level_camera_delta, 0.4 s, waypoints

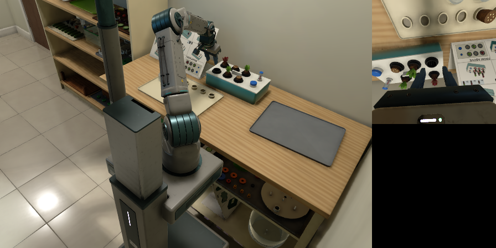R 166 739 1377, 25 91 32, -76 -2 65, 43. Base. Camera 906, 2 66 75, 100 -4 0

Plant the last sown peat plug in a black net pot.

R355551536477496517500 B500500500
